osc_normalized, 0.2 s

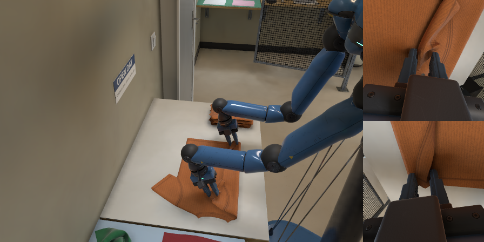R 419 -258 29, -37 0 -93, 93 0 -37, 24. L 492 99 31, -44 -1 -90, -90 0 44, 24. Base. Camera 467 1012 1023, 14 -81 -57, -98 -17 0

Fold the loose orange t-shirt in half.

[0.025, 0.003, 0.003, -0.002, -0.052, 0.000, 0.49, 0.027, 0.000, 0.009, 0.007, -0.026, 0.000, 0.48, 0.000, 0.000, 0.000]
